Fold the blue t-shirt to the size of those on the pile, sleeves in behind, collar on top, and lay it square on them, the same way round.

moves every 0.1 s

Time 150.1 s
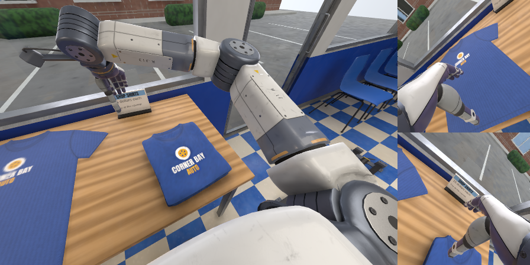C545 R424564348500600500449500586096t515488623i521606624m504606625r487607622l472604602e518532342 L358570230500600500551500414096t515512623i521394624m504394625r487393622l472396602e393577153 E469545

E351451
E366456
E392464
E428476
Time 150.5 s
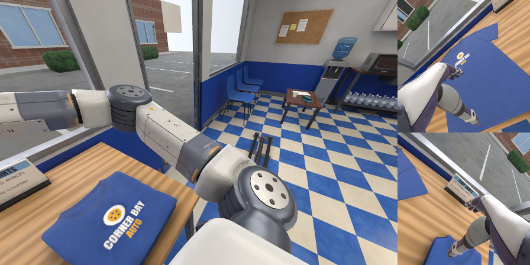C534 R375567283500600500410500544096t515488623i521606624m504606625r487607622l472604602e456536330 L384574148500600500590500456096t515512623i521394624m504394625r487393622l472396602e456580104 E436534

hold
hold
hold
hold
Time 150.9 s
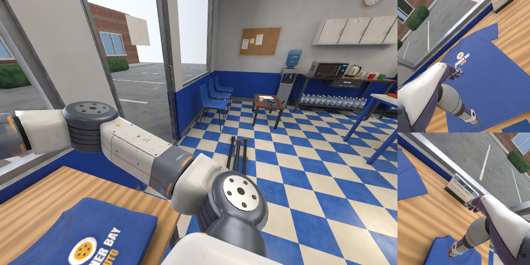C531 R369568265500600500405500532096t515488623i521606624m504606625r487607622l472604602e443536322 L396575133500600500595500468096t515512623i521394624m504394625r487393622l472396602e473581098 E428532

hold
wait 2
B500504502
B500515506
B500530512
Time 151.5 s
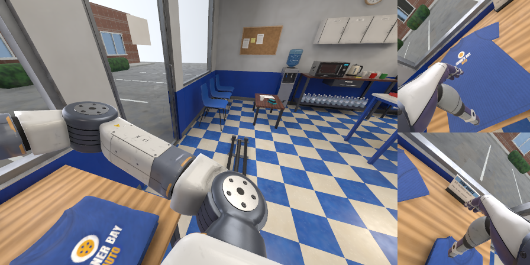C531 R369568265500600499405500532096t515488623i521606624m504606625r487607622l472604602e443536322 L396574132500600499595500468096t515512623i521394624m504394625r487393622l472396602e472581098 E428532

B500544518
B500555523
B501561526
B503564527
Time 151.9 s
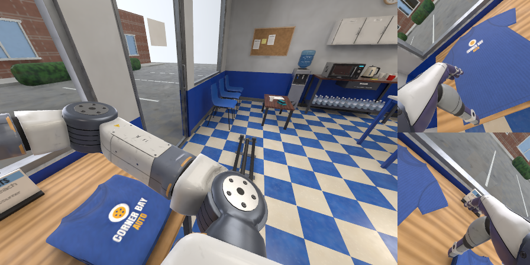C531 R369568265500600500405500532096t515488623i521606624m504606625r487607622l472604602e443536322 L396575133500600500595500468096t515512623i521394624m504394625r487393622l472396602e473581098 E428532

B504561526
B504555524
B504545520
B504532514
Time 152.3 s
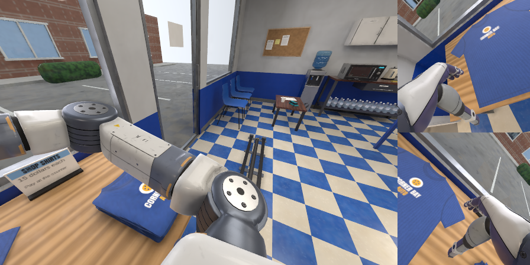C531 R369568265500600500405500532096t515488623i521606624m504606625r487607622l472604602e443536323 L396575133500600500595500468096t515512623i521394624m504394625r487393622l472396602e473581099 E428532

B503516507
hold
hold
hold
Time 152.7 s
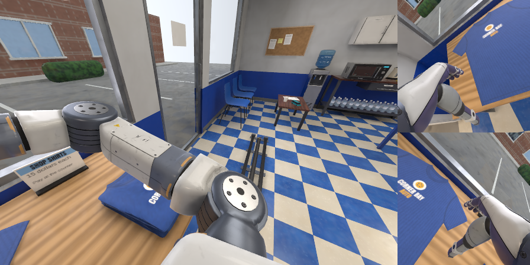C531 R369568265500600500405500532096t515488623i521606624m504606625r487607622l472604602e443536321 L396574133500600500595500468096t515512623i521394624m504394625r487393622l472396602e473581097 E428532

hold
hold
hold
hold
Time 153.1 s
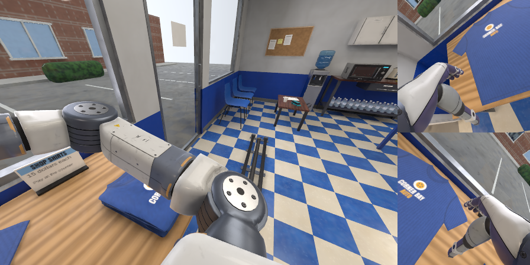C531 R369568265500600500405500532096t515488623i521606624m504606625r487607622l472604602e443536322 L396575133500600500595500468096t515512623i521394624m504394625r487393622l472396602e473581098 E428532

hold
hold
hold
E502500
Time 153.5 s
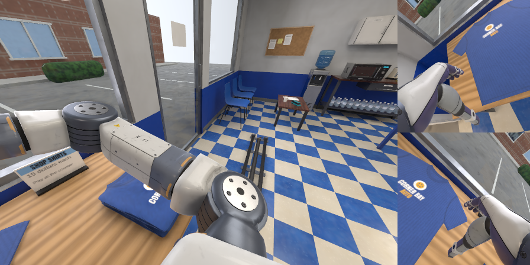C531 R369568265500600500405500532096t515488623i521606624m504606625r487607622l472604602e443536322 L396575133500600500595500468096t515512623i521394624m504394625r487393622l472396602e473581098 E428532

E515502
E539507
E570513
E601518
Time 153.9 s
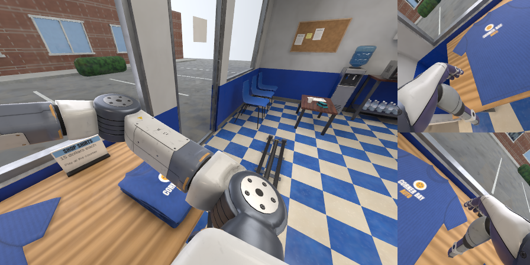C532 R374568281500600500410500543096t515488623i521606624m504606625r487607622l472604602e455536329 L385574147500600500590500457096t515512623i521394624m504394625r487393622l472396602e457581103 E435533

E628523
E651527
E665530
E671531
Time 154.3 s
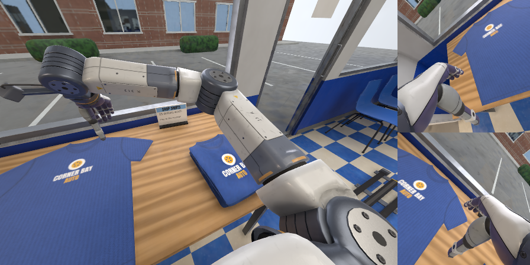C539 R433566352500600500456500590096t515488623i521606624m504606625r487607622l472604602e525534340 L358572240500600500544500410096t515512623i521394624m504394625r487393622l472396602e388579161 E474540

E668530
E657528
E639525
E615521
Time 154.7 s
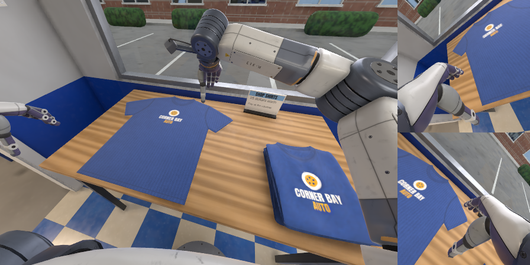C546 R520564372500600500519500598096t515488623i521606624m504606625r487607622l472604602e586532306 L392570328500600500481500402096t515512623i521394624m504394625r487393622l472396602e368577247 E511546

E584515
E550509
hold
hold
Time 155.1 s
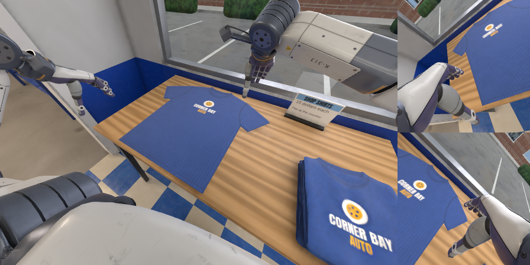C548 R550563366500600500540500591096t515488623i521606624m504606625r487607622l472604602e600531287 L416569351500600500460500409096t515512623i521394624m504394625r487393622l472396602e375576277 E524549

hold
hold
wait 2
R500502500t500505501i500495501m500494500r500494500l500496502 L503501506t500495501i500505501m500506500r500506500l500504502
R499504501t500512501i500488501m500488500r500488500l500491505 L506503513500501500500t500489501i500512501m500512500r500512500l500509505
